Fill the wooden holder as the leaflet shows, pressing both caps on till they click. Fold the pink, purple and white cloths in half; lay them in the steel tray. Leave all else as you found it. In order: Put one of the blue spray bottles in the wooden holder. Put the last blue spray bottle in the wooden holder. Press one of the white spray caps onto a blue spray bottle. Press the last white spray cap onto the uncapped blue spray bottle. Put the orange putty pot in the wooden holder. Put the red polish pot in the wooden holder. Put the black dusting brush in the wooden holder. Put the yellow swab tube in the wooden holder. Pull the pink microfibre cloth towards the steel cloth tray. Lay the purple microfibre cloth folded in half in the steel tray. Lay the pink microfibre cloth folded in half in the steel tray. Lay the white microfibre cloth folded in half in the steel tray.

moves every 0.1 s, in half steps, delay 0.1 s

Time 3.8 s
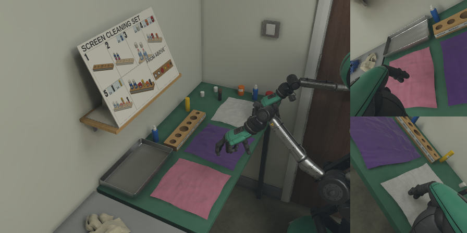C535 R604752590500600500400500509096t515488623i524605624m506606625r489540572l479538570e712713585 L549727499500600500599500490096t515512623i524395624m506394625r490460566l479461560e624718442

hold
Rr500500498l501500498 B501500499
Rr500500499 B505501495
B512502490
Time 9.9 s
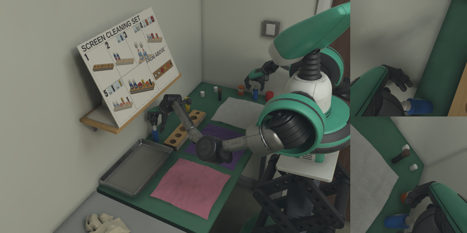C535 R599741645513597523413500550052t515513624i524581625m506580625r490540566l478539560e684707577 L469743568478597487550500413052t515487624i524419625m506419625r490460566l478461560e526703477

R504512509 L492510494
R507514511 L490512494
R507516511 L490514494
R506516509 L490514494
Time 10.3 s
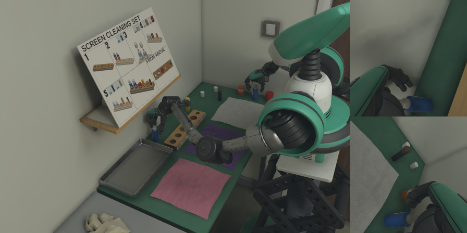C535 R600744647513597522413500550052t515513624i524581625m506580625r490540566l478539560e684707577 L467746567478597487550500413052t515487624i524419625m506419625r490460566l478461560e526704476

R504514509 L492512494
R504510507 L495508495
L497504497
hold
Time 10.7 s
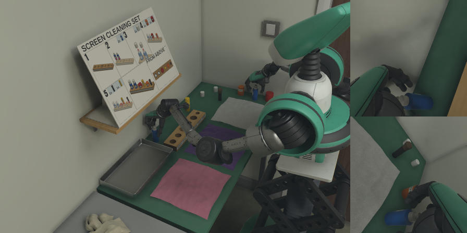C535 R601746648513597522413500550052t515513624i524581625m506580625r490540566l478539560e683707577 L465748566478597487550500413052t515487624i524419625m506419625r490460566l478461560e526704476

hold
Rt500505500i500495500m500495500 Lt500494500i500505500m500505500
hold
Rt500505500i500495500 Li500505500
Rt500504500i500495500m500496500 Lt500496500i500505500m500504500
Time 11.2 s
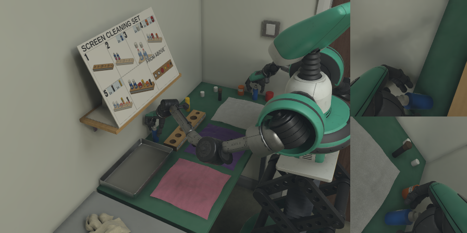C535 R601746648513597523413500550046t515516624i524577626m506577625r490540566l478539560e683707577 L465748565478597487550500413045t515483624i524423625m506423625r490460566l478461560e526704476

Rt500504500i500495500m500496500 Lt500497500i500505500m500504500
Ri500495500m500496500 Lt500497500i500505500m500504500
Rt500504500i500495500m500496500 Lt500497500i500505500m501504500
Rt500504500i500495500m500496500 Lt500496500i500505500m501504500
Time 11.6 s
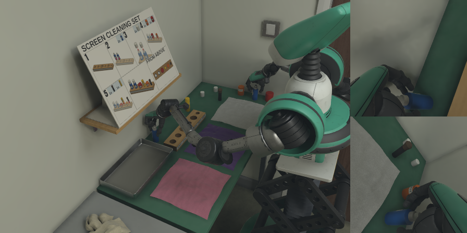C535 R601746648513597523413500550036t515521624i524571626m506572625r490540566l478539560e683707577 L465748565478597487550500413036t515479624i524429625m506428625r490460566l478461560e526704476

Rt500504500i500495500m500496500 Li500505500m500504500
Rt500504500i500494500m500496500 Lt500496500i500505500m500504500
Rt500504500i500494500m500496500 Lt499496500i500505500m500504500
Rt500504500i500494500m500495500 Lt500501500i500501500m500504500
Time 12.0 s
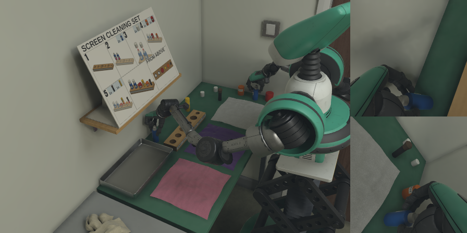C535 R601746648513597523413500550025t516525624i524564626m506567625r490540566l478539560e683707577 L465748565478597487550500413027t515475624i524435626m506433625r490460566l478461560e526704476

Rt500503499i500498499m500499499 Lt500501500i500499500m500505500
Rt501512497i499495498m500496498r500501498l500501498 Lt501491498i499504499m500502499r500500499l500500499
Rt501520494i498492497m500493497r500500497l501500497 Lt501482496i499508498m500504498r500500497l501500497
Rt502521494i498490497m500491497l501501497 Lt501485496i499507498m500503498
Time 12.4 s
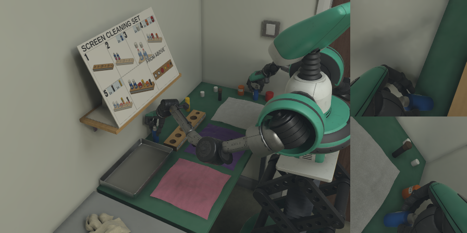C535 R601746648513597523413500550023t516527624i524562625m506566625r490540565l478539559e683707577 L465748565478597487550500413025t515475624i523436625m507435625r490460566l478461559e526704476

Rt502521494i498489497m500490497r500500497l501501497 Lt501486497i499507498m499506498r500500497l501499497
Ri499489496m500489496r500500497 Lt501485496i499508497m499507497r500500497l501499497
Rr500500497l500500498
Rr500500497l500500498 Li499508498r500500497l500500498
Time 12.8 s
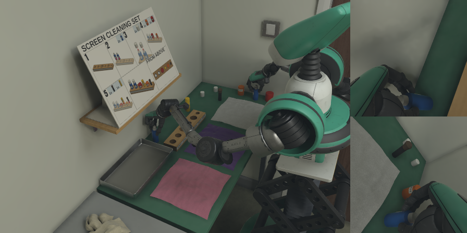C535 R601746648513597523413500550021t516528624i524562626m506566625r490540562l479540556e683707577 L465748565478597487550500413023t515473624i524436625m506434625r490460562l479460556e526704476

Lt502484496r500500497l500500498
Ri498490497r500501497l500501498 Ll500500498
Lt502483495i499509497m500507497r500499497l500499498
R500494500 L500496500m500508497
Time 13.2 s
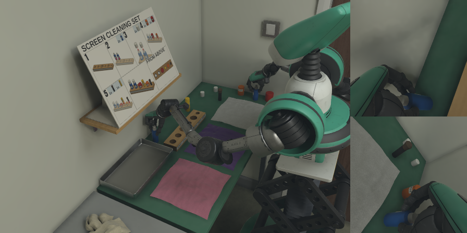C535 R601746648513597523413500550021t516528624i524562625m506566625r490541558l478541553e683707577 L465748565478597487550500413023t515473624i524436625m506435625r490460559l479460553e526704476

R500486500r500501498l500501498 L500494500t501482495l500499499
R498478499 L500490500r499499499l500499499
R497474495 L501488498500498502500i498509497
R494470493r499502499 L501486498t502481495r499498499
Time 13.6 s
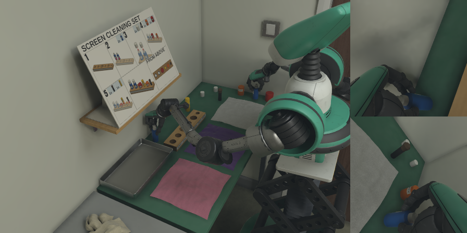C535 R601744648513597523413500550021t516528624i524562625m506566625r490542556l478542551e684707577 L465747566478597487550500413022t515473624i524437625m506435625r490459557l478459551e526704476

R492472492 L503486497500500500500
R487474487 L503484497
R479478482 L503484497t502481494i498510497m500509497
R467480475 L505484497t502480494
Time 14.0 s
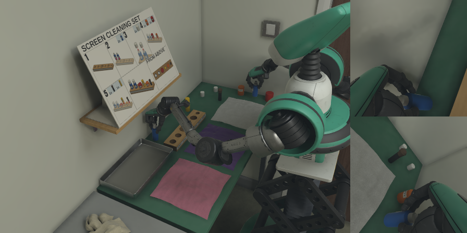C535 R598737646513597523413500550021t516528624i524562625m506566625r490543556l478542551e683706579 L466744565477597487550500414022t515473624i524437625m506435625r490457556l478458551e525704475

R455482467 L509484494
R445482460 L514484490
R440486455 L518486488
R435490452e472492539 L522486489
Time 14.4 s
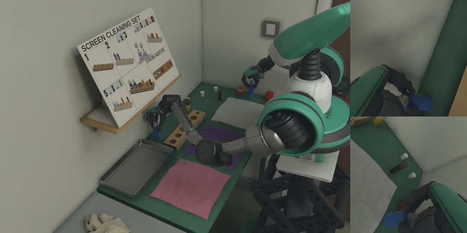C535 R589734639513597523413500550021t516528624i524562625m506566625r490543556l478542551e679706585 L468741564477597487550500414022t515473624i524437625m506434625r490457556l478458551e525705472

R434494454 L523488486
R434498454 L525492486
R434498456 L523496486
R434498456 L523498486
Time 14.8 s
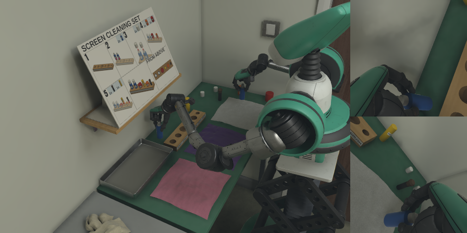C535 R575733629513596523413500550021t516528624i524562625m506566625r490543556l478542551e671704594 L473739561477597487550500414022t515473624i524436625m506434625r490457556l478459551e526707469

R434500456 L523500486
R434500456 L524500488
R432500456 L523500486
R435500458 L523500486e500506482
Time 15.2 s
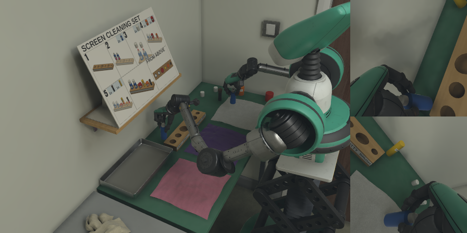C535 R564733622513596523413500550021t516528624i524562625m506566625r490543556l478542551e662705598 L477739559477597487550500414022t515473624i524436625m506434625r490457556l478458551e526709466

R437502461 L522498489
R440502463 L522500489
R445502466498500500500 L520500489
R449500469 L518500490
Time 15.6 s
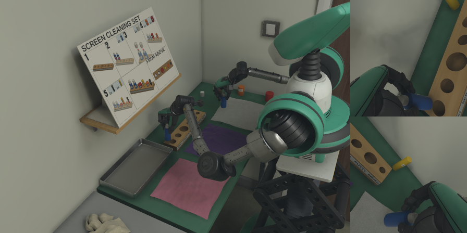C535 R549733613513596523413500550021t516528624i524562625m506566625r490543556l478542551e643713598 L483739556477597487550500414022t515473624i524437625m506434625r490457556l478459551e527711462

R455500474 L517498492
R461502476 L515500492
R469502481 L513500493
R478500487500500502500 L509500496
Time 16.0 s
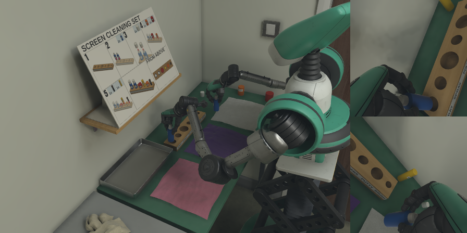C535 R541734608513597522413500550021t516528624i524562625m506566625r490543556l478542551e636715597 L485739555477597487550500413022t515473624i524436625m506434625r490457556l478458551e528712460

R488500493t503520494
R498500499
hold
Lt503480494m500510496
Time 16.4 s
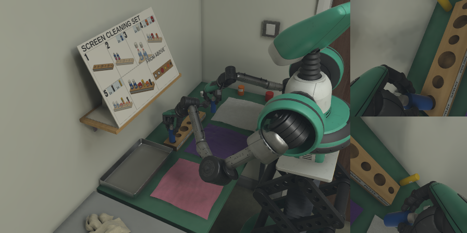C535 R538734606513597522413500550021t516528624i524562625m506566625r490543556l478542551e633716596 L487739554477597487550500414022t515473624i524436625m506434625r490457556l478458551e528712460

hold
hold
R502498500
hold
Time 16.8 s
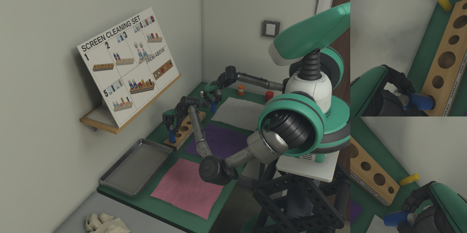C535 R538734606512597522413500550021t517528624i524562625m506565625r490543556l478542551e633716596 L487739554478597487550500414022t515473624i524436625m507435625r490457556l478459551e528712460

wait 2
L500500498502500500500
L500502498503500497500
L501502498505500495500
L502504500
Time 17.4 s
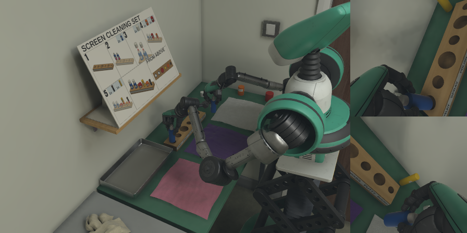C535 R538734606512597522413500550021t517528624i524562625m506565625r490543556l478542551e633716596 L486739554478597488550501414022t515473624i524436625m507435625r490457556l478459551e528713459

L500504500
L500504500
L500506500
L502508500
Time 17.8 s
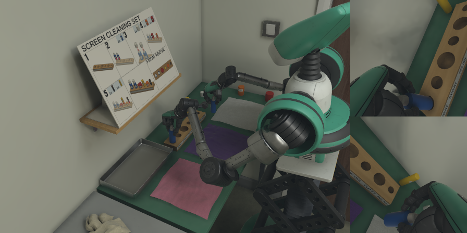C535 R538734606512597522413500550021t517528624i524562625m506565625r490543556l478542551e633716596 L487740554480597489550501414022t515473624i524436625m507435625r490457556l478458551e528713459

L502510500
L500510500
L500510500
L500510500
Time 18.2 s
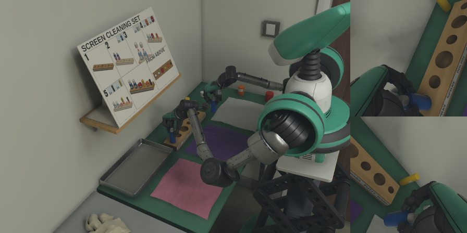C535 R538734606512597522413500550021t517528624i524562625m506565625r490543556l478542551e633716596 L487742554480597489550501414022t515473624i524436625m507435625r490457556l478458551e529714458

L500510500
L500510500
L500510500
L502512500
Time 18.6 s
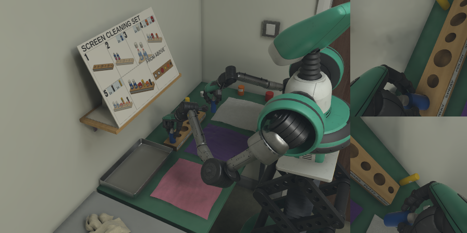C535 R538734606512597522413500550021t517528624i524562625m506565625r490543556l478542551e633716596 L487745554480597489550501414022t515473624i524436625m507435625r490457556l478458551e530714458

L502512500
L502510500
L500500500
L500498500
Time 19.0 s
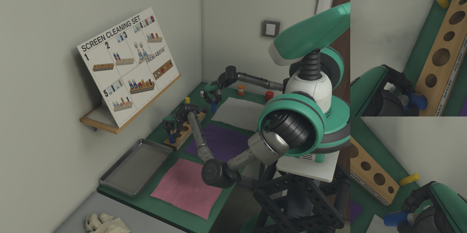C535 R538734606512597522413500550021t517528624i524562625m506565625r490543556l478542551e633716596 L487746554479597490550501414022t515473624i524437625m507435625r490457556l478459551e530715458

hold
Rt501521494
hold
hold
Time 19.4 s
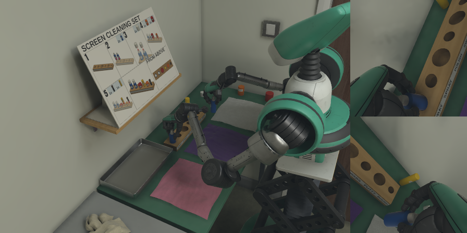C535 R538734606512597522413500550021t516528624i524562625m506566625r490543556l478542551e633716596 L487746554480597489550501414022t515473624i524436625m507435625r490457556l478458551e530715458

Lt502481494m499509496
Lt501491498i499505499m500504499
Lt500501500i500499500m501500500
Lm500499500
Lt500501500i500498500m500498500
Lt500501500i500498500m500498500
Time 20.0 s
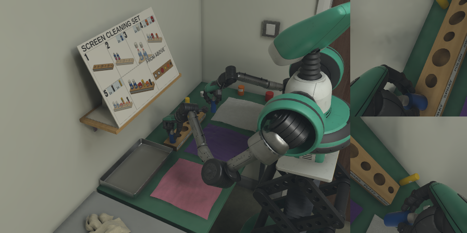C535 R538734606512597522413500550021t516528624i524562625m506566625r490543556l478542551e633716596 L487746554480597489550501414026t515475624i524435625m507433625r490457556l478459551e530715458

Lt500503500i500497500m500497500
Lt500509500i500490500m500491500r500502503l501502502
Li500489500r500502506l501502505
Li500492500r500500505l500501504
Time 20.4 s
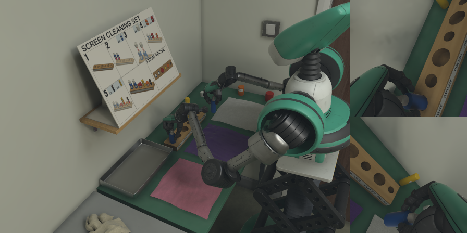C535 R538734606512597522413500550021t516528624i524562625m506566625r490543556l478542551e633716596 L487746554480597489550501414041t515482624i524426625m507425625r490459559l479460553e530715458

Lm500497500r500500503l500501503
Lr500500502l500500502
Lr500500502
L502496500r500500502l501500502
L502490500r500500502
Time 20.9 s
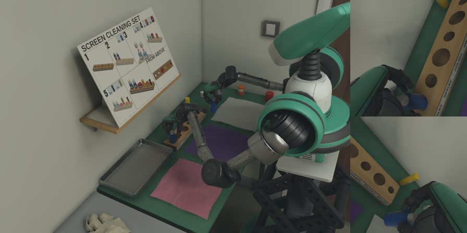C535 R538734606512597522413500550021t516528624i524562625m506566625r490543556l478542551e633716596 L487746554480597489550501414047t515484624i524423625m507422625r490459563l478461557e530715458

L500482498r500500502l500500502
L500478498l500500502
L500476500r500501501
L502476500r500501501
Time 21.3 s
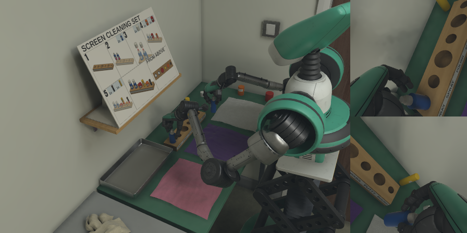C535 R538734606512597522413500550021t516528624i524562625m506566625r490543556l478542551e633716596 L487742554480597489550501414047t515484624i524423625m507422625r490459565l478461560e529714458

L501474498
L503472495
L508470490
L514468482
